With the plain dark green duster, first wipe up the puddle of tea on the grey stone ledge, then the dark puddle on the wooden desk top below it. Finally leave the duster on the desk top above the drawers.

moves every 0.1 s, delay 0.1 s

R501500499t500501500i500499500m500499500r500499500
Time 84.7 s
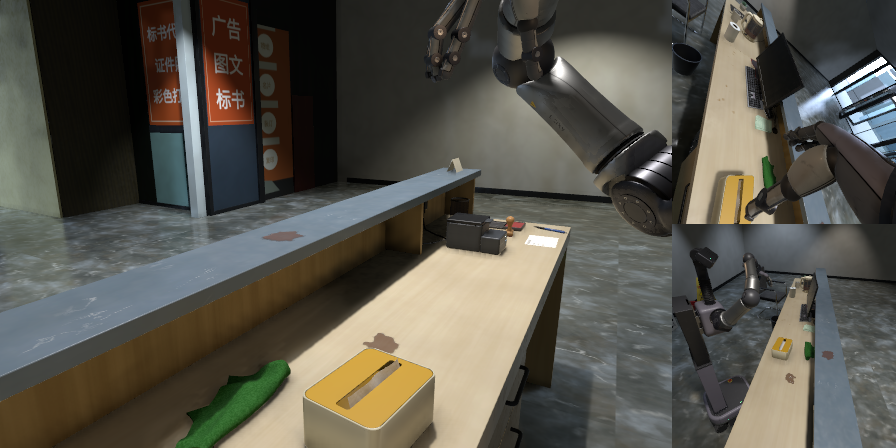C513 R538489367500600500403500477081t513490603i518589604m503590605r489590602e574479439

R497505501500501500500t500509501i500491501m500491500r500491500
R492513504500504500500t500511501i500493501m500488500r500488500
R484523509500507501500t500508501i500493501
R478533513500510501500t500505500i500495500
R472541518500511502500t500505500i500496500m500499500
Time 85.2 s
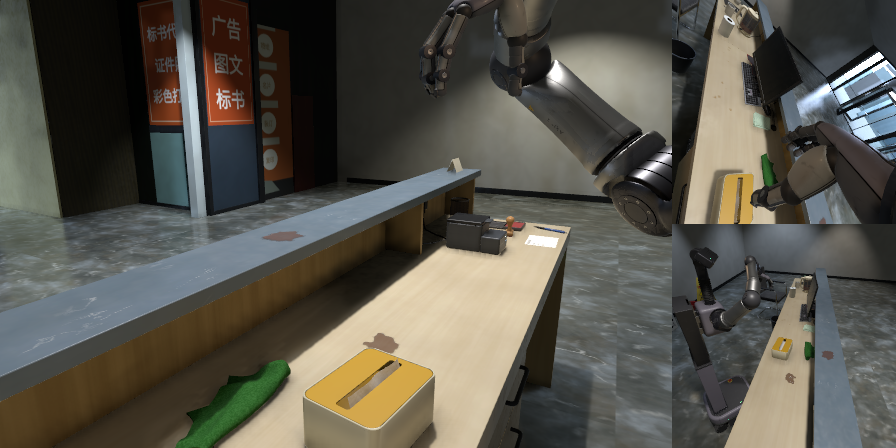C513 R534494369500600500402500482067t513500605i518581606m503578605r489579602e573480441

R468548521501512502500t500513500i500493500m500498500
R465552522501512502500t499500500i500499500m500499500
R464554523501513501500t500497500i500501500
R464555523500513501500
R464555523500513501500
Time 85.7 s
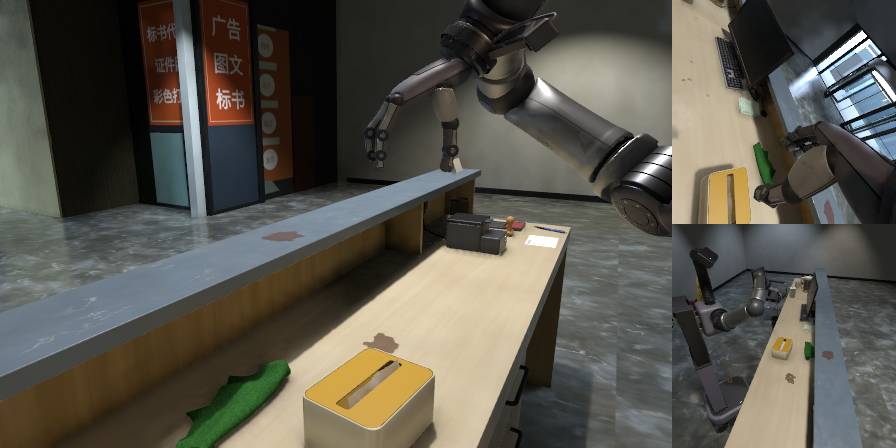C513 R520515379498600501400498499061t512503605i518576606m503577605r489578602e571489447

R464554523500512502500
R464554523501512502500
R464554523501512502500
R464554523501513502500
R463554523500513502500e488522500
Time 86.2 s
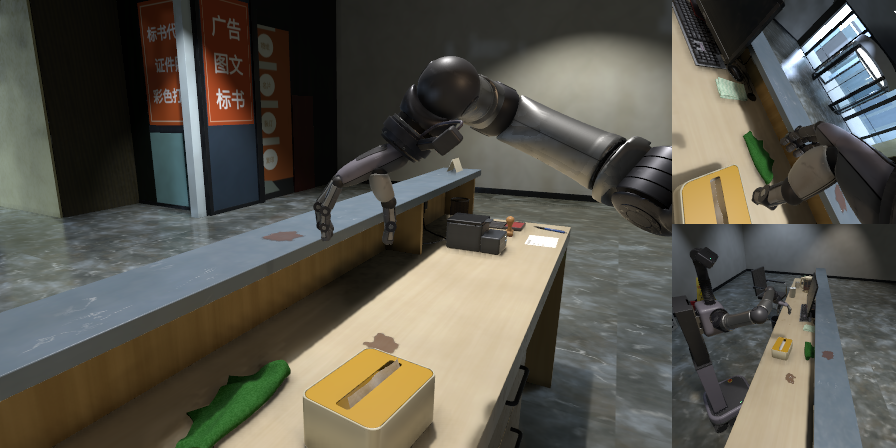C513 R505538389496600502402496517063t513502605i518577606m503577605r489578602e567498450

R464554523500513502500
R464554523500512502500
R464554524500512502500
R464554523500512502500
R465555522501513502500
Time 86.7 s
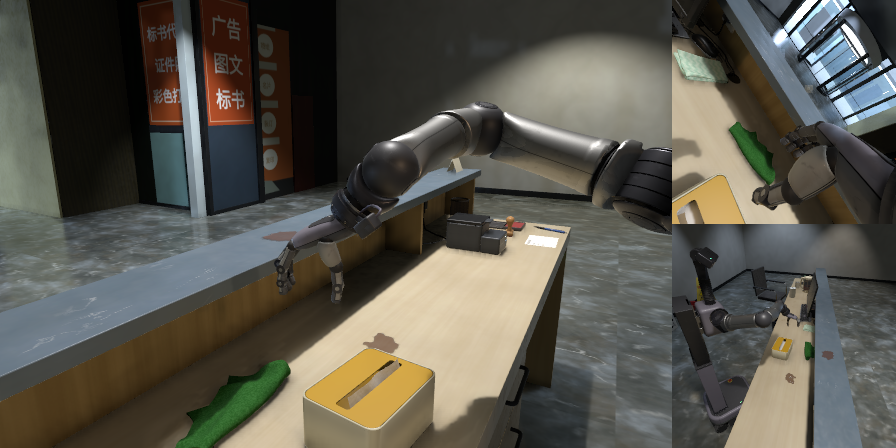C513 R489561399495600502406494535063t513502605i518577606m503577605r489578602e562506449

R466556521501512502500
R468557520501511502500
R469557519500509502500
R470557518500507501500e483531479
R472553517500505501500
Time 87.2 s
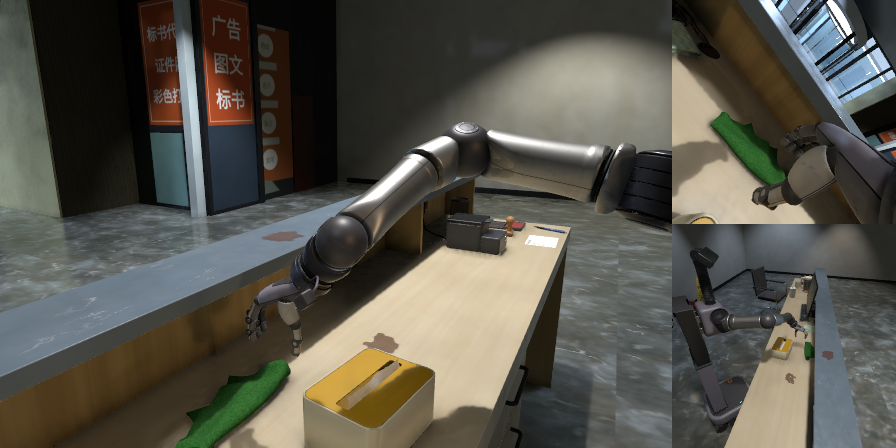C513 R475585408493600504413492549063t513502605i518577606m503577605r489578602e554514441

R474548516
R477540514
R480532512
R485524509
R489517506
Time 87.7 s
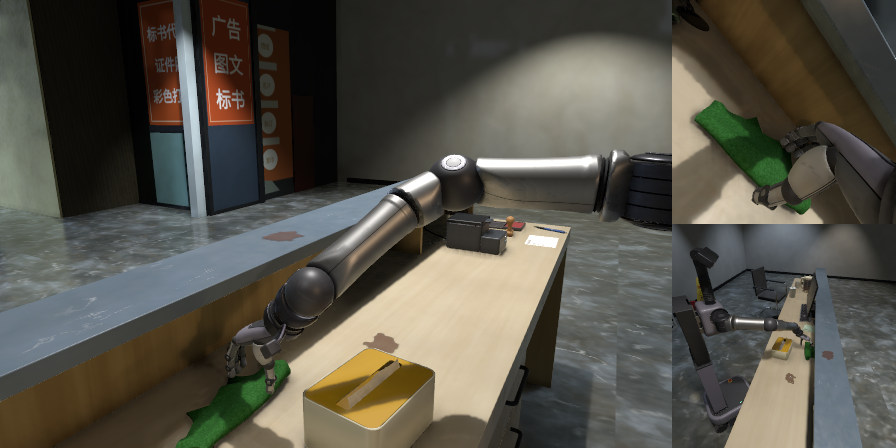C513 R464604415493600505415492552063t513502605i518577606m503577605r489578602e548527432

R493510504
hold
hold
hold
R501499499
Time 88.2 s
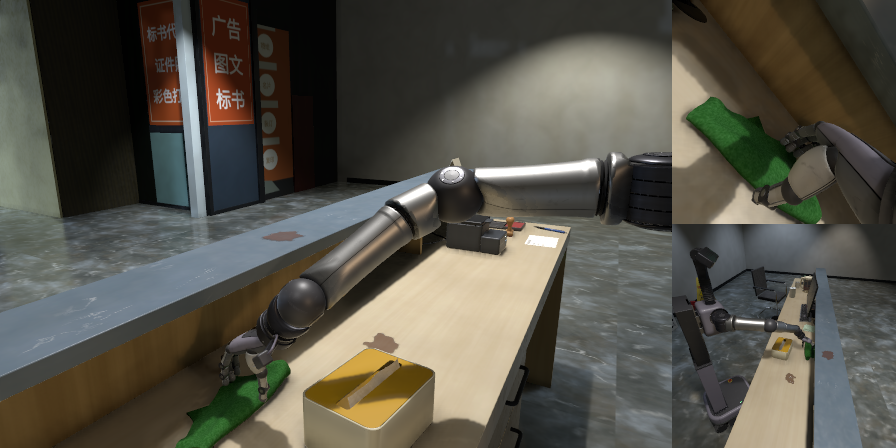C513 R462608417493600505415492552063t513502605i518577606m503577605r489578602e547531429

hold
hold
R501498498
hold
hold
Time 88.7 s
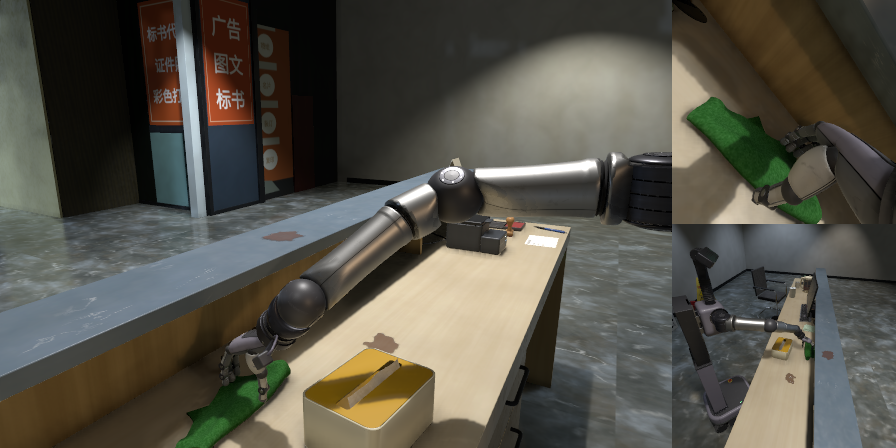C513 R462608416493600505415492552063t513502605i518577606m503577605r489578602e547531429

hold
hold
R502500500
R502502500
R501505500
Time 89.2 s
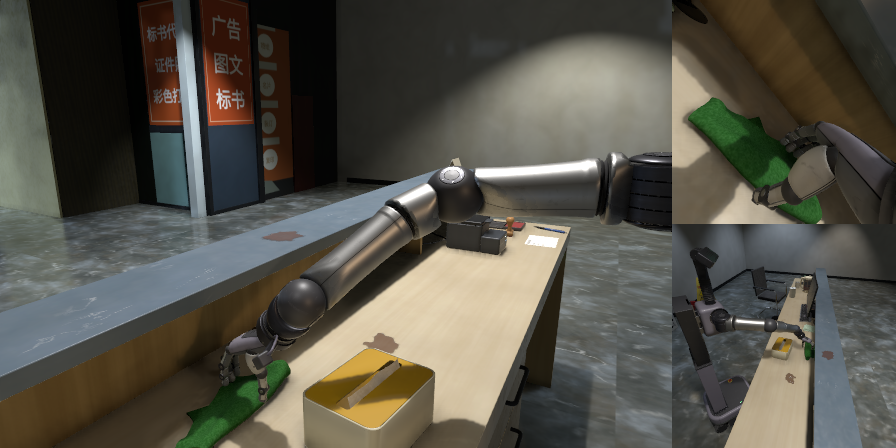C513 R462608416493600505415492552063t513502605i518577606m503577605r489578602e547531429

R501506499
R501507499
R501507499
R501507500
R501506500
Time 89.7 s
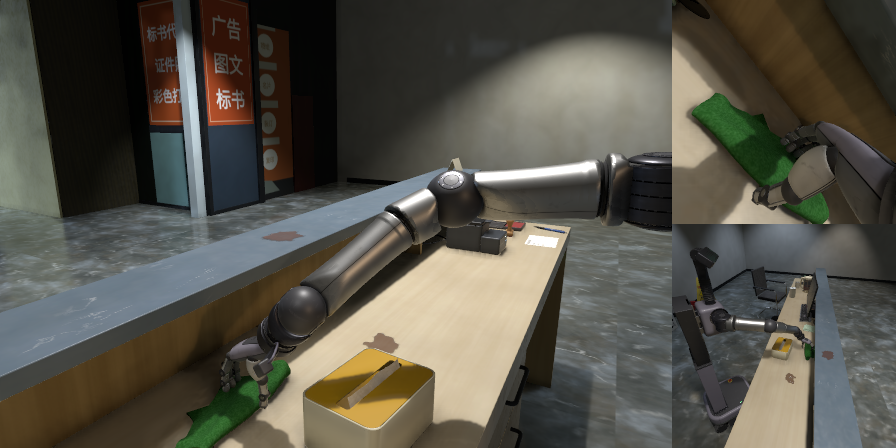C513 R462611416493600505415492552063t513502605i518577606m503577605r489578602e547532428

R501506500
R501506499
R501506499
R501506499
R501506500
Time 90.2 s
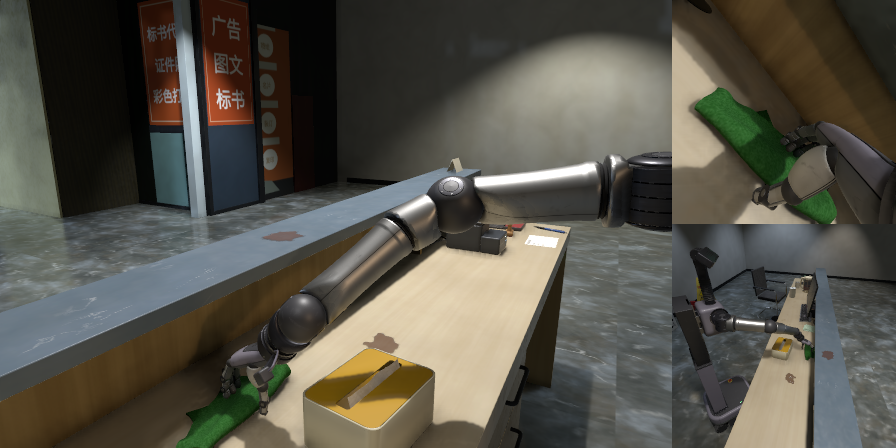C513 R462614416493600505415492552063t513502605i518577606m503577605r489578602e547534426

R501506500
R501506500
R501506499
R501499499
hold
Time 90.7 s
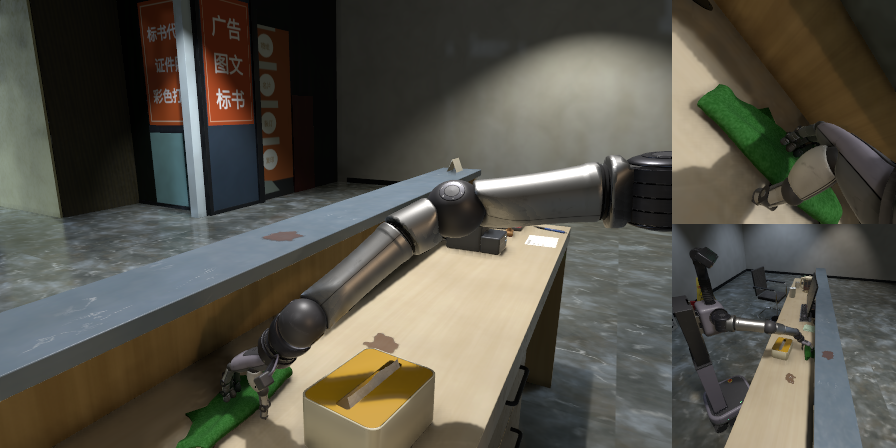C513 R462615416493600504415492552063t512502604i518577606m503577605r489578602e546536425

hold
hold
hold
hold
R501500500t500505500i500496500m500495500r500495500
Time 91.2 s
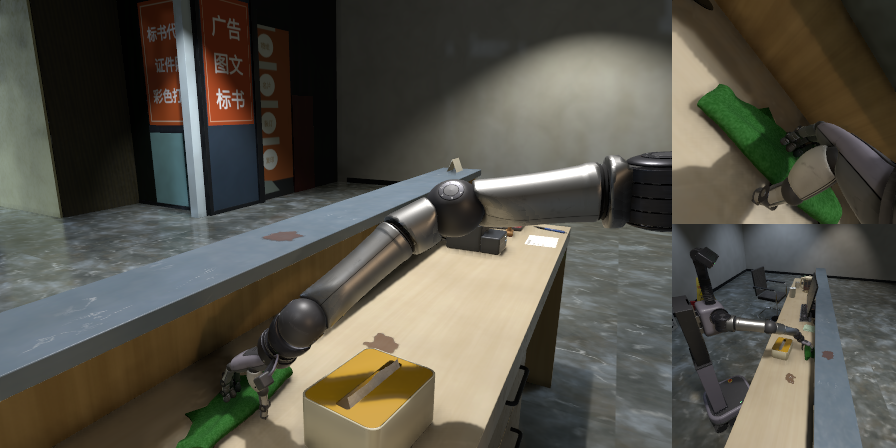C513 R462615416493600504415492552063t512501605i518577606m503577605r489578602e546536426

hold
R501501500i500496500m500495500r500495500
Rt500505500i500496500m500495500r500495500
Rt500505500i500496500m500495500r500495500
Ri500496500m500495500r500495500
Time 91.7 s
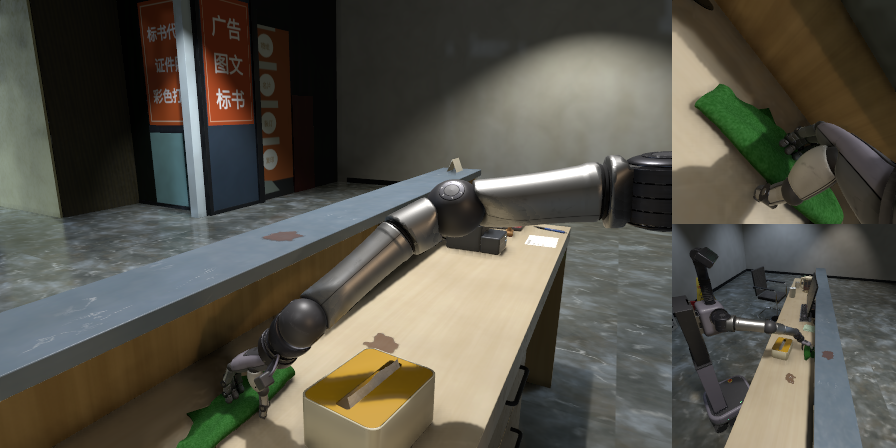C513 R462615416493600504415492552054t512505604i518572605m503571605r490571602e546536426

Rt500505500i500496500m500495500r500495500
Rt500505500i500495500m500495500r500495500
Rt500506500i500495500m500495500r500495500
Ri500495500m500495500r500495500
Rt500506500i500495500m500495500r500495500
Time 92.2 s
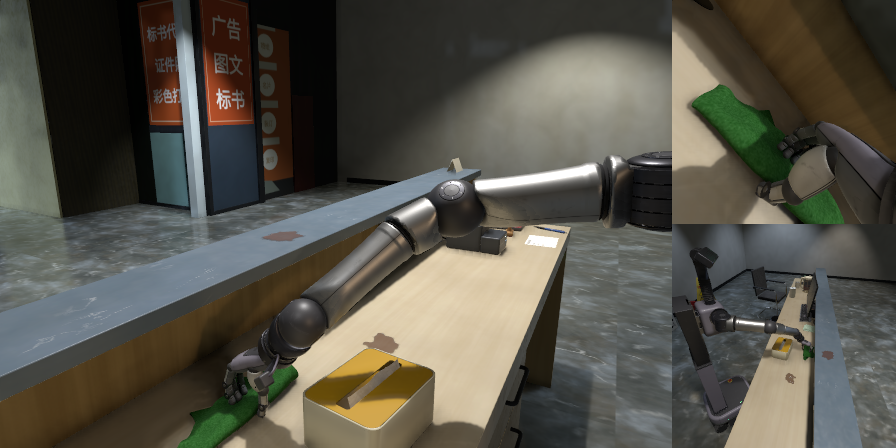C513 R462615416493600504415492552044t512508604i518566606m503564605r490564602e546536426

Ri500494500m500495500r500495500
Rt500505500i500494500m500495500r500495500
Rt500505500i500494500m500495500r500495500
Rt500505500i500494500m500495500r500495500
Rt500505500i500494500m500495500r500495500
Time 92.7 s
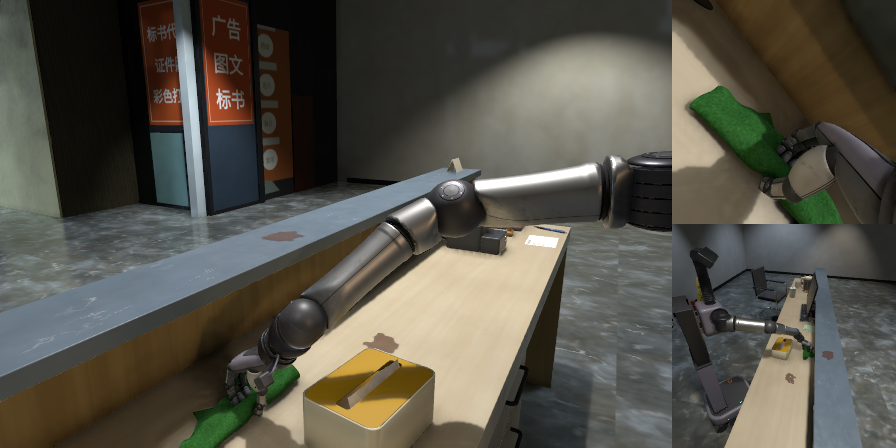C513 R462615416493600505415491552031t512514604i518558606m503557605r490556602e546536426

Rt500505500i500494500m500495500r500495500
Rt500505500i500493500m500495500r500495500
Rt500505500i500493499m500495500r500495500
Rt500505500i500492499m500495500r500495500
Rt500505500i500493499m500495500r500494500
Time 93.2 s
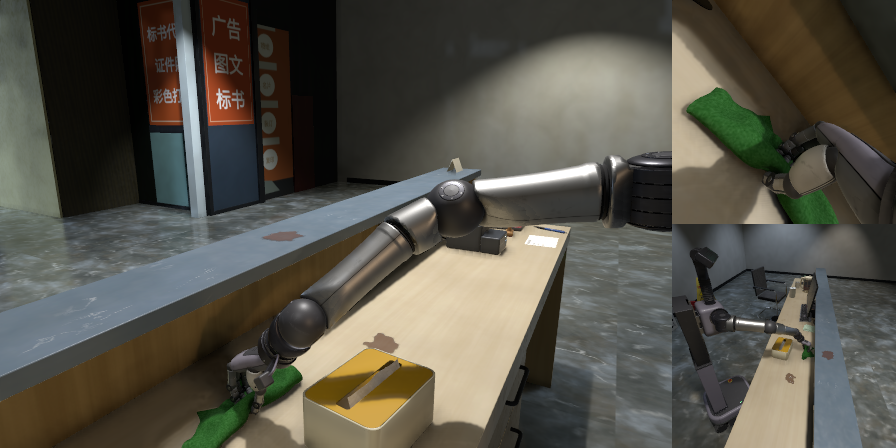C513 R462615416493600505415491552017t512521605i518550606m504550605r490549602e546536426

Rt500506500i500494500m500495500r500494500
Rt500506500i500494500m500495500r500494500
Rt500506500i500494499m500495500r500494500
Rt500507500i500493498m500494500r500495499
Rt500504499m500494499
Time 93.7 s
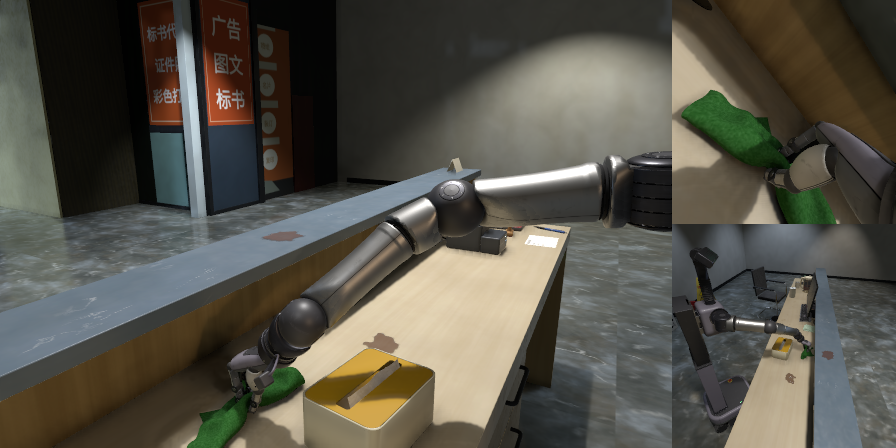C513 R462615416492600505415491552007t513524605i518543606m503544606r489541603e546536426

Rt501511497i499494498m500497498
Rt502524492i498487494m501494496
Rt504534486i497481491m501491495
Rt504536483i497479489m501489494
Ri497479489
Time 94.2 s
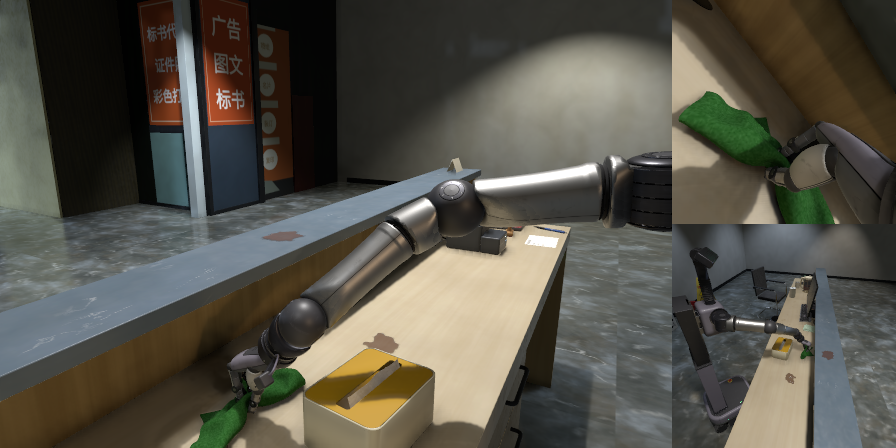C513 R462615416493600505415491552004t513526605i518542606m504543606r489539602e546536426

R501502499
hold
hold
R501503499
Re498493492
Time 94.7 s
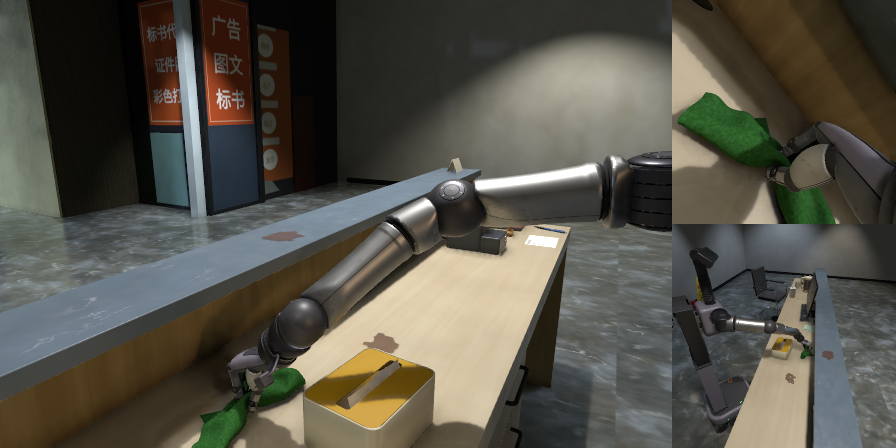C513 R462615416493600505415491552003t512527605i518542606m503543606r489539602e546536425

Re496488487
Re494485482
Re495486481
Re495488480
Re496490480
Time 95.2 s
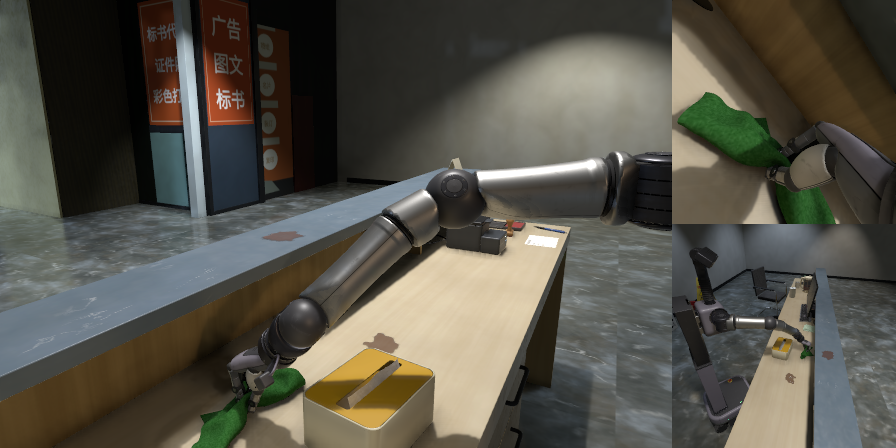C513 R462615416492600505415491552003t512527605i518542606m503543606r489539602e545531421

Re496491477
Re497492476
Re498493475
Re499495476
Re499497476
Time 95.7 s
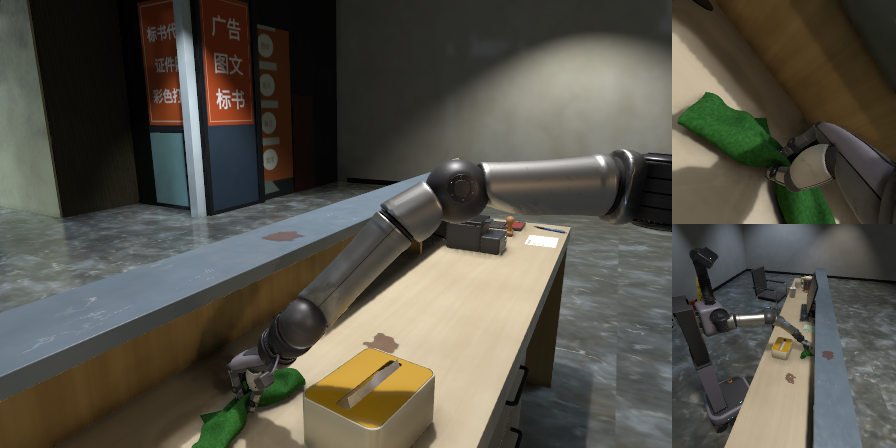C513 R462615416493600505415491552003t512527605i518542606m503543606r489539602e543527412

R502501499500499500500e499497478
R504496497501498500500
R508488495501496501500
R512477492502493502500
R517465490503491502500
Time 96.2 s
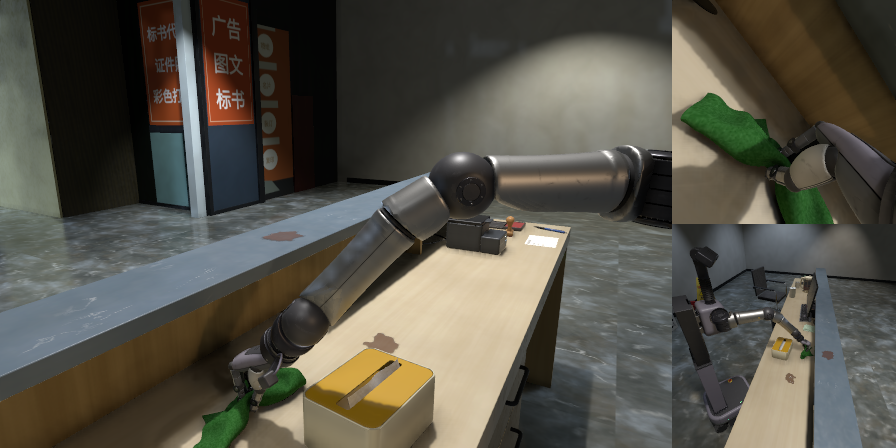C513 R463614416492600505414491549003t512527605i518542606m503543606r489539602e543523403

R521452489504490502500
R524443491505490502500
R525436492504490502500
R524434493504490502500
R521432494504489502500
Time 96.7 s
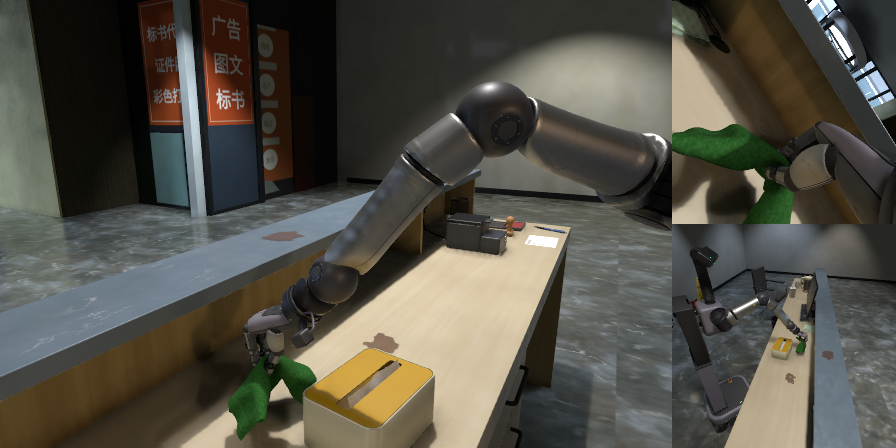C513 R471593412488599510408485536003t513527605i518543606m502543606r489539602e548501393

R518432495504489501500
R515431497504489501500
R511431500504489502500
R505431506504490502500
R498433513504490502500e528478491
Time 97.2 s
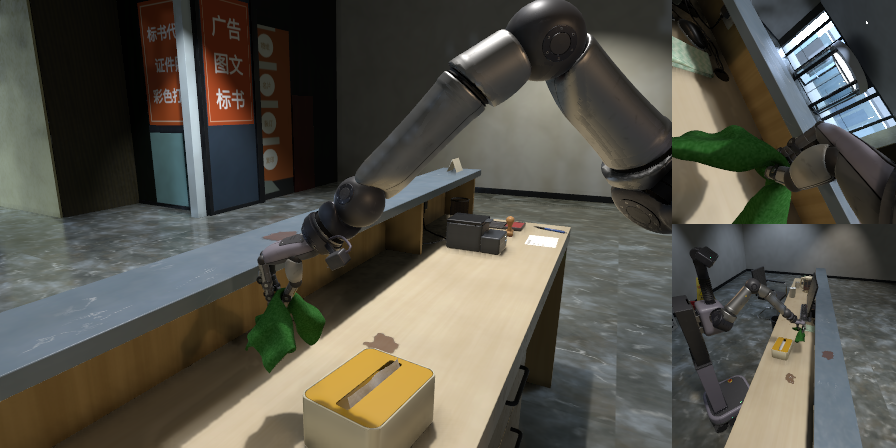C513 R477564411483598513404481520003t513527605i518543606m502543606r489539602e562479394

R490436520504490502500e519487495
R483440527504489502500e509493505
R477445533504489502500e500498516
R474451539505489502500
R472461546505489502500
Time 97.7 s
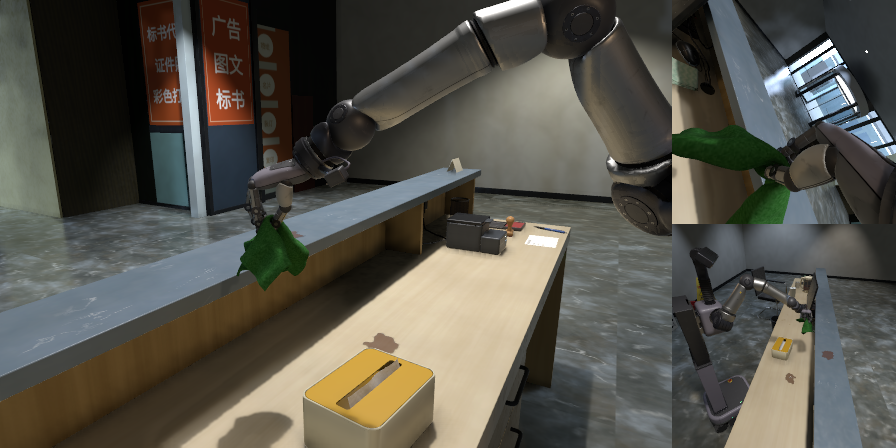C513 R471539421478596515403478504003t513527605i518543606m502543606r489539602e569473394

R472472552504489502500
R474489558504490503500
R478504561504490503500
R485519561504490503500
R493530558504490503500
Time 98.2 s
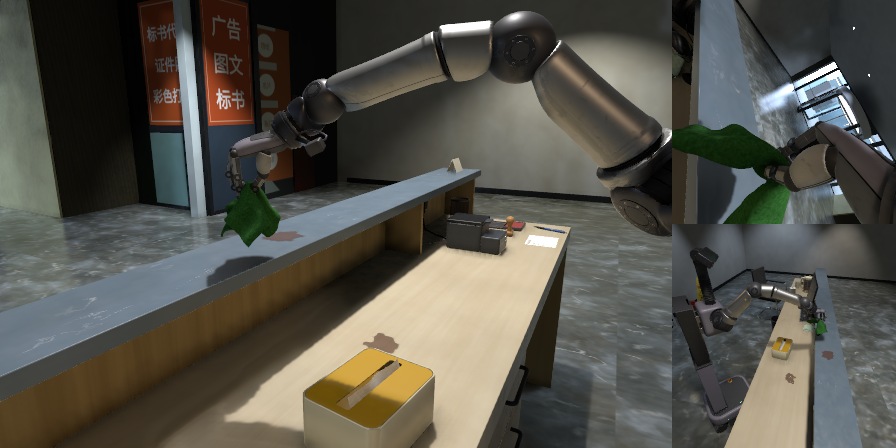C513 R460532444473595517404475487003t514528605i518543606m502543606r489539602e562478413

R503538554504490503500e496528553
R510543549504491502500e502527551
R515543541503493502500e506523544
R517541534502495501500
R517535527501497501500
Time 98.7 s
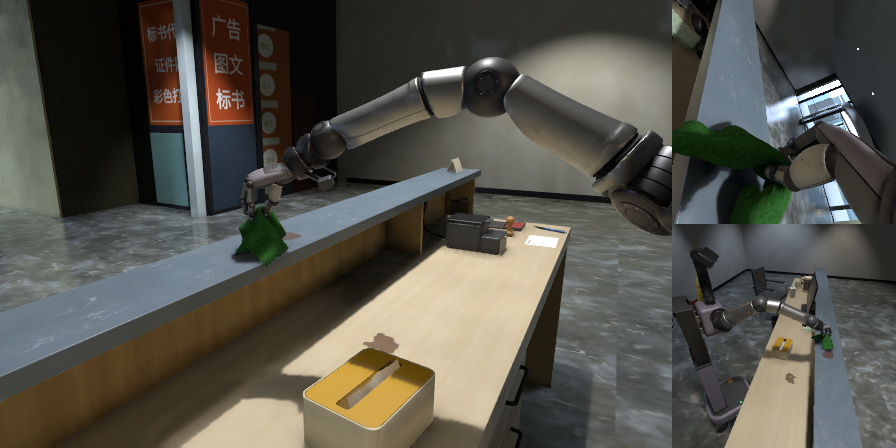C513 R462548466469593518407474474003t514528605i518543606m502543606r489539602e561490435

R515529521
R512522516
R509516511
R506509506
hold
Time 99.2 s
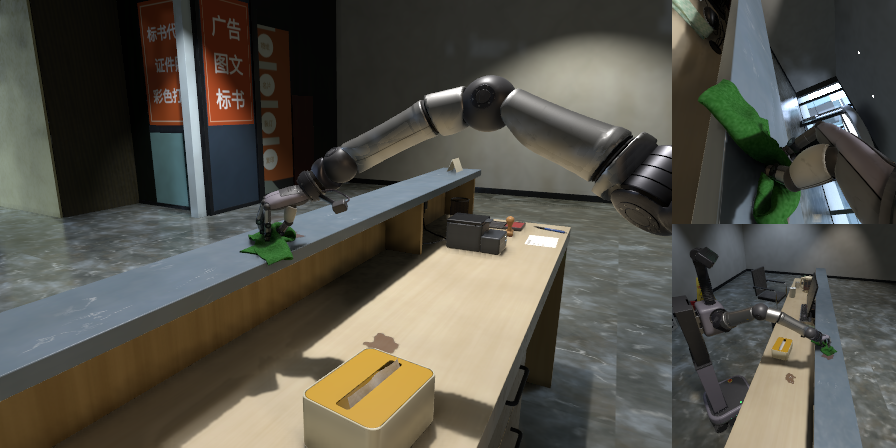C513 R467559474468593518408473472003t514528605i518543606m502543606r489539602e564496445

hold
hold
hold
R506502502
R514502505501500499500
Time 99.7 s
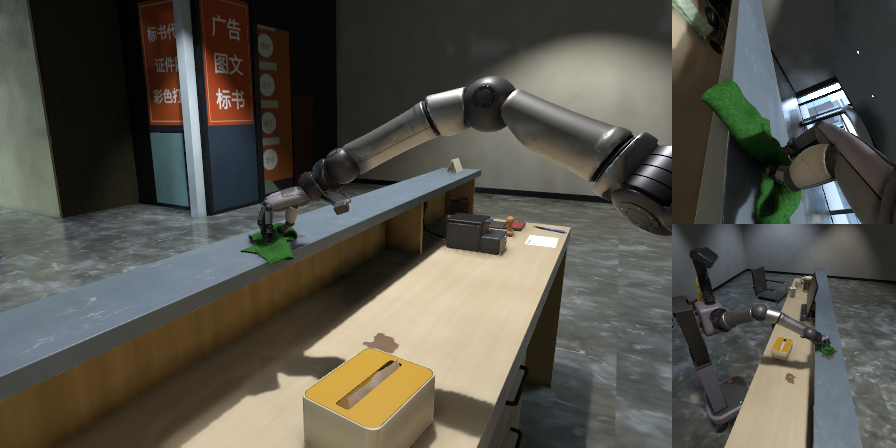C513 R467559474467593518408473472003t514528605i518543606m502543606r489539602e564496446

R524502511
R531502519
R531502527
R528502532
R523502536
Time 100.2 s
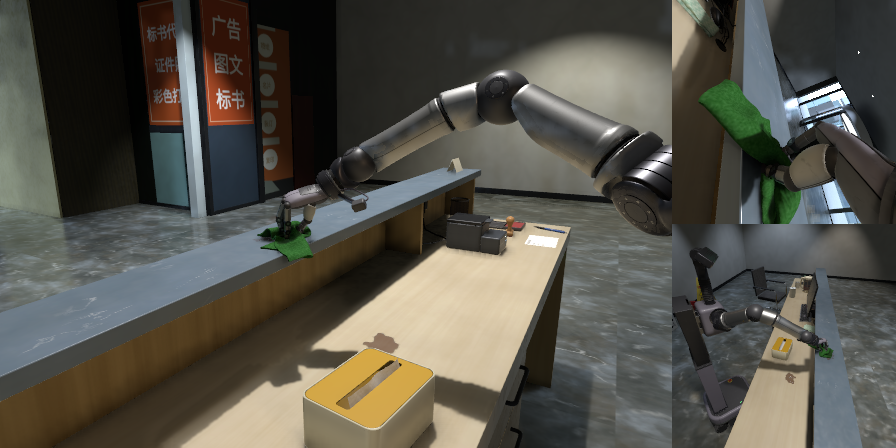C513 R477559481468593519408474471003t514528605i518543606m502543606r489539602e572493452

R519502539
R515502542
R512502544
R508502542
R505503538
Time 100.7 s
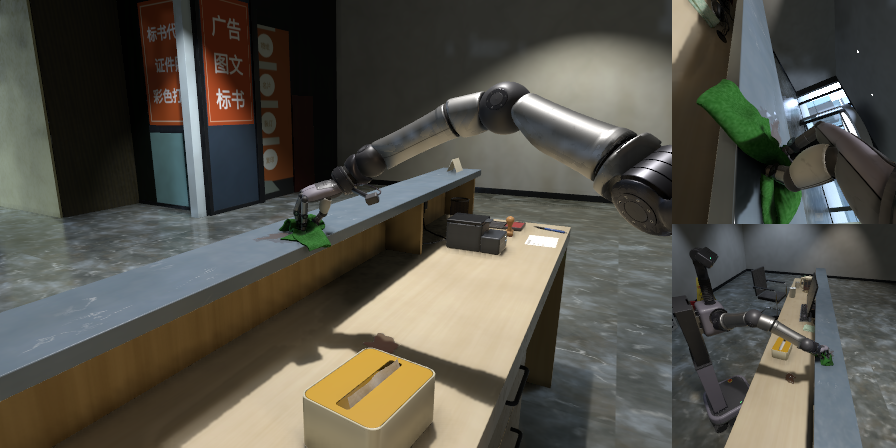C513 R484560497468593519408474471003t514528605i518543606m502543606r489539602e575498457

R497503525
R487503509
R477503492
R469503479m502489494
R466503470
